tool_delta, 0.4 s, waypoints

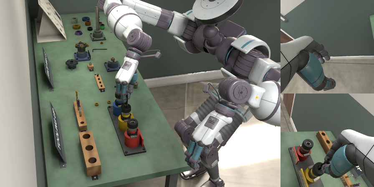R -29 850 1198, -3 100 -5, -54 -6 -84, 3, tips 22 40 153, 24 71 155, 9 56 78. L 236 816 820, 1 100 0, 65 0 76, 62, tips 21 -17 154, 34 -99 155, 9 -99 155. Camera 1851, 2 57 82, 100 -4 0

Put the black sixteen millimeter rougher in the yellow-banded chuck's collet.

R500499508500500500497t501512497i502489497m500500500 L500500500500500500501t500501500i500500500m500500500
